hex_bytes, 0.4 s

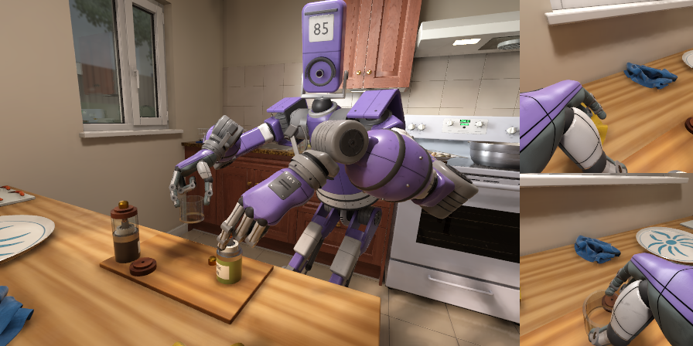R -157 198 576, 14 86 -49, -96 0 -28, 34, tips 15 14 124, 15 80 125, 7 45 63, -10 42 56. L -24 193 394, -39 87 31, 63 1 78, 47, tips 15 -4 124, 15 -89 125, 6 -44 74, -10 -40 66. Base. Camera 368, 1 21 98, 100 -3 0

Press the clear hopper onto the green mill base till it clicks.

B455BD76E8587FC760CEB800800800800800800800800800800800800800800800800800800821800800800800800800800800800800800800800800800
